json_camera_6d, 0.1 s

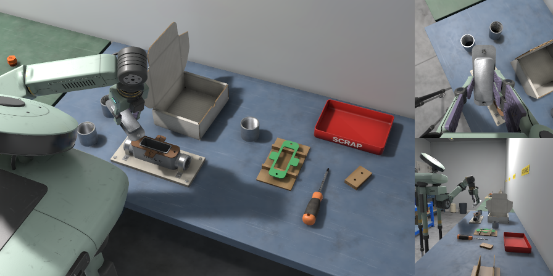R -216 -62 1549, -19 41 89, 79 -48 39, 37. Base. Camera 1249, -5 -69 -72
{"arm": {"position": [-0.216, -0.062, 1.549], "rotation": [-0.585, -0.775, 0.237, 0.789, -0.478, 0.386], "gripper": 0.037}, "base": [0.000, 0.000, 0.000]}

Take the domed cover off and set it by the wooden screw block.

{"arm": {"position": [-0.220, -0.064, 1.547], "rotation": [-0.550, -0.806, 0.220, 0.811, -0.452, 0.372], "gripper": 0.001}, "base": [0.000, 0.000, 0.000]}
